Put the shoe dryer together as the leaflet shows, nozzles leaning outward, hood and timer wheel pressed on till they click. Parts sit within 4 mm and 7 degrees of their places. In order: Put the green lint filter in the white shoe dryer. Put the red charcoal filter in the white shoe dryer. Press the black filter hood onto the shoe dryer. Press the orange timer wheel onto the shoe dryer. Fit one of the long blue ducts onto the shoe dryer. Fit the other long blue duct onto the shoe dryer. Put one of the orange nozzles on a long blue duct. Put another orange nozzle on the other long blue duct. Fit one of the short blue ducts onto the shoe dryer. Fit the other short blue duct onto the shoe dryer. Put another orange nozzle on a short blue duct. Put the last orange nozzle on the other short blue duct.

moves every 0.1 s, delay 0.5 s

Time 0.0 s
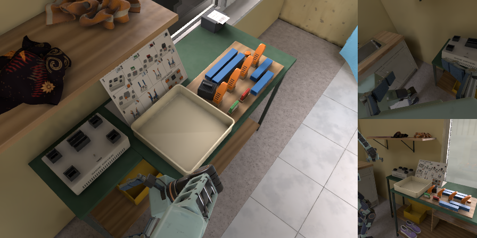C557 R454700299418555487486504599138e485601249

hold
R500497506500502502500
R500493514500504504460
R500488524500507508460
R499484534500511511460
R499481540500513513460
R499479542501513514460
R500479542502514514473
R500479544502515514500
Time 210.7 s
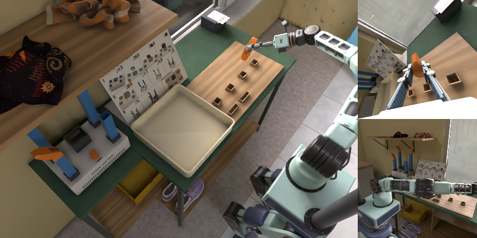C557 R584737509415546525550558565027e670683410

R452487476501500505500
R451487474501499505500
R452487473501499505500
R455487472501500504500
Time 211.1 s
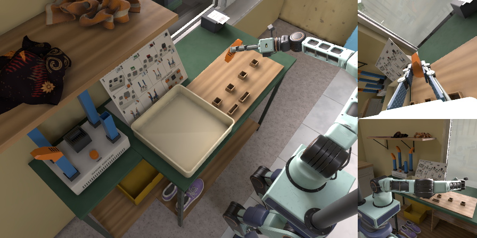C557 R562732500411537526544561566027e670683410

R455487470501500504500
R454486468501500503500
R455487468501500502500
R457486468
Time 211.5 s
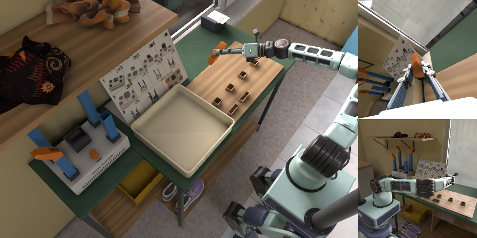C557 R540726489408529526539563567027e667684412

R458486466500499501500
R460487465
R461487463e470481508
R462487461500500499500e466474505
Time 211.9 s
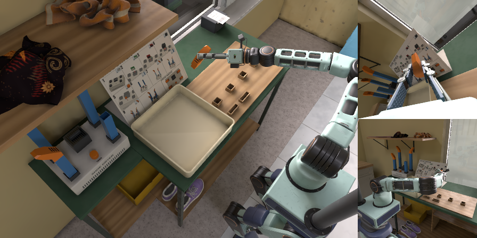C557 R520720477407524527536564568027e661684417

R463486460499500498500
R464487460499500497500
R465487459499500497500
R467487458499500497500
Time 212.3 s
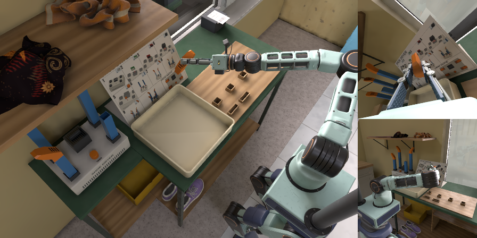C557 R502714462406523527535564568027e650679422

R468486457499500496500e458459483
R469486457499500495500
R470487456499500494500
R472488456498500494500
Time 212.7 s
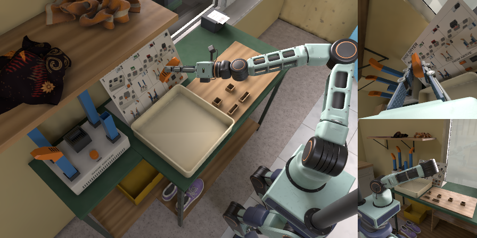C557 R485708445407525527537564568027e635667423

R472487454498500493500
R472487453498500493500
R474486455499500493500
R480489464499500494500
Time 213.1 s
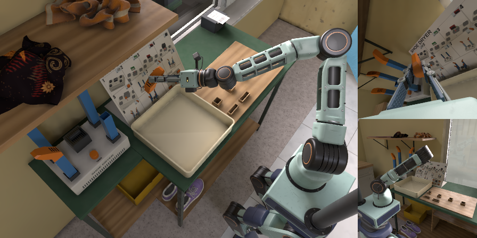C557 R470702426409531526540562567027e616650416

R485491473499500496500
R487493478498500497500
R485493479498500497500
R477491480499500496500
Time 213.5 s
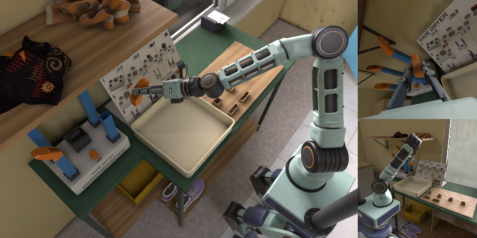C557 R457697406412541525546560565027e599633399

R468491484499500495500
R466495496499500496500
R471498509
R478498514
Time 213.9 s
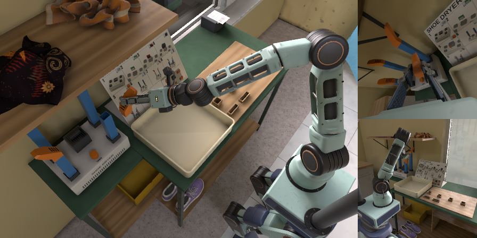C557 R449692393415547524551558564027e590626384

R484499513
R491499508
hold
R501499500500500500500
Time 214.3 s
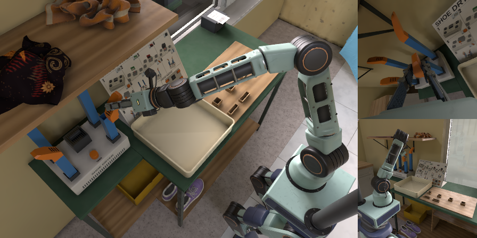C557 R437689387419553524555555563027e578629383

hold
hold
hold
hold
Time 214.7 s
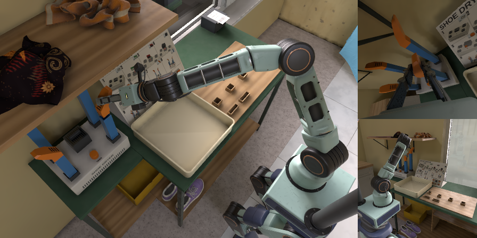C557 R430689392419553523554556563027e573635387

R499504499
R498508499
R498510499
R499509500
R500510499
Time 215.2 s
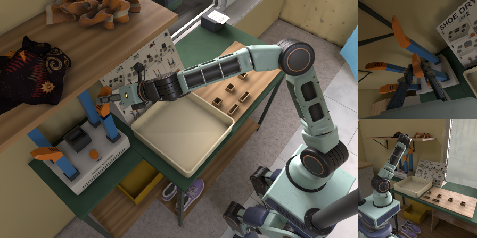C557 R430689392419553523554556563027e573634387

R500511500
R500515500
R500520500
R499522501499500498500
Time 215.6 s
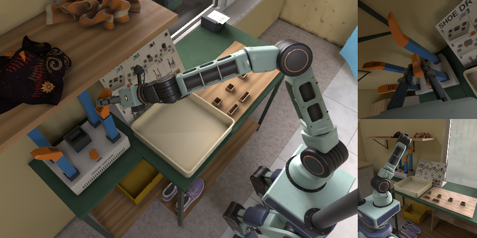C557 R429692392419553523554556563027e572635387

R499524501
R499521501
hold
hold
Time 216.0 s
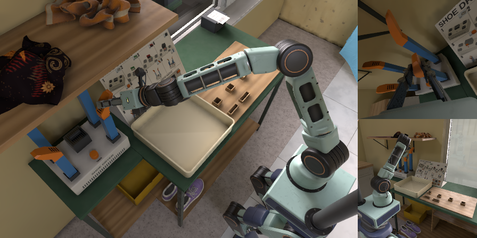C557 R429694391417551523553557563027e571635386

hold
R499516500
R499518500
hold
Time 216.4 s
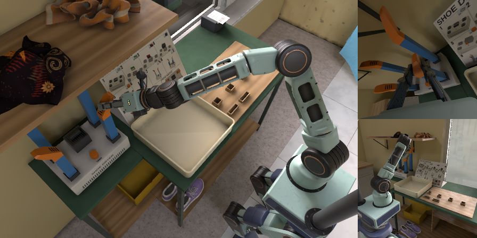C557 R430697392417551523553557563027e571636387

hold
R498512500
R498508500
R499504500
R500501500500500498521
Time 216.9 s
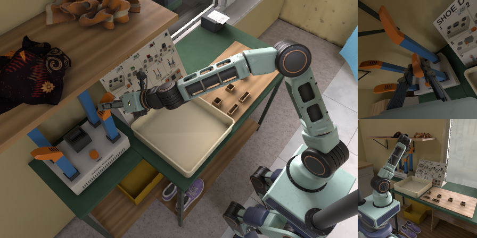C557 R430697391417551523552557563027e571636387

hold
R500500501
hold
hold
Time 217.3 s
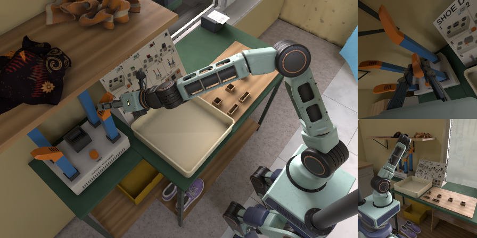C557 R429697392418552523553557563027e571636387

hold
R507495498
R516490495
R523485493
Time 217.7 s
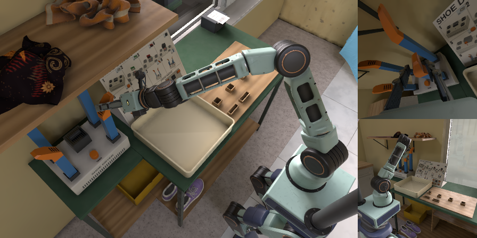C557 R429698392418553523554556563048e571636387

R526484492
R529486490500500498500e527483490
R532489486499500497500
R533498481498500495500
R535506475498500492500
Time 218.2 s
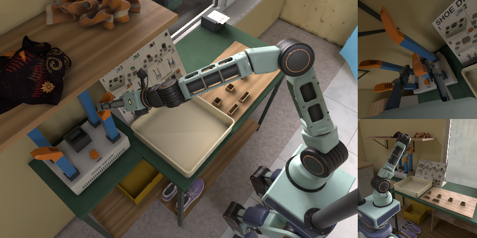C557 R433695391418553523554556563048e574633385

R533511473498500491500
R529513475498499491527
R522511482498499493500
R515507488498500495500
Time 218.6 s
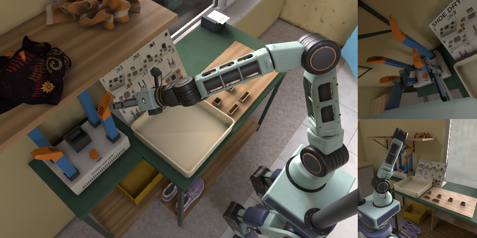C557 R445689386419554523555556562048e585625380

R507504493
hold
hold
hold
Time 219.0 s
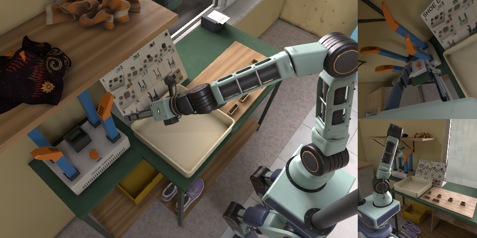C557 R459692375425563521560551561048e594620373

hold
hold
hold
hold
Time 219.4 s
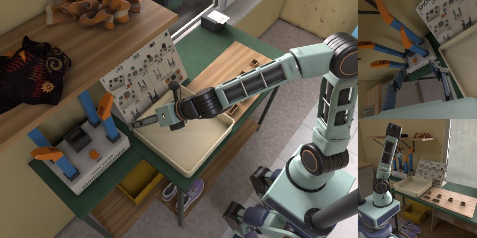C557 R463694372428567520562550560075e595619372

hold
hold
hold
hold
